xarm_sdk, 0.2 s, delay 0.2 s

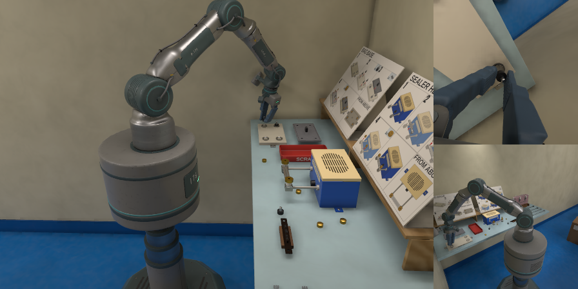R 346 550 54, -20 16 -97, -74 63 26, 18. Base. Camera 527 -956 644, -24 87 -43, 97 25 -5
arm.set_servo_cartesian([346.0, 550.4, 54.4, 164.9, -0.4, -130.2])
arm.set_gripper_position(171)
base.move(0.0, 0.0, 0.0)

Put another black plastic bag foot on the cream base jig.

arm.set_servo_cartesian([345.1, 550.6, 32.5, 164.9, -0.4, -130.2])
arm.set_gripper_position(126)
base.move(0.0, -0.2, 0.0)
